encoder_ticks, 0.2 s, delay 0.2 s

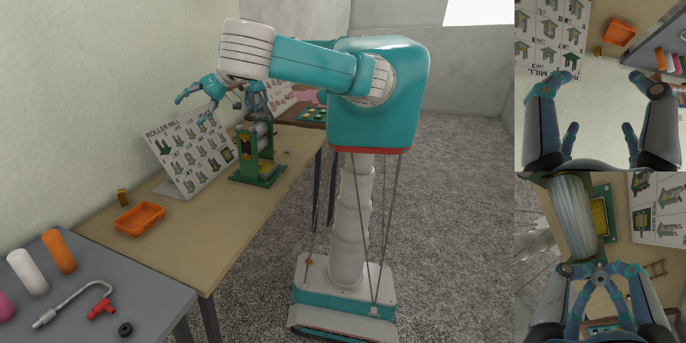R joints 83 43 -68 104 -89 92 -33, 426 -114 271, 1 0 -100, 36 -93 0, 22, tips 0 -18 122, 18 0 122, 0 18 122, -17 0 122. L joints 97 68 -84 126 -128 80 -130, 523 241 381, 76 13 -63, -56 62 -55, 103, tips 0 59 123, 59 0 123, 0 -58 124, -59 0 123. Torso joints 490. Base. Camera 98 994 619, 26 -83 -49, -96 -26 -6
2995,2535,1270,3236,1036,3100,1674,22,0,-18,122,18,0,122,0,18,122,-17,0,122,3153,2824,1088,3480,594,2956,573,103,0,59,123,59,0,123,0,-58,124,-59,0,123,490,0,0,2048

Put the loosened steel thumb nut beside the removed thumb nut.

2999,2538,1274,3237,1043,3105,1686,7,0,-7,116,0,-2,112,0,0,113,0,-2,113,3153,2824,1088,3480,595,2956,573,104,0,59,123,59,0,124,0,-58,124,-59,0,124,490,0,0,2048
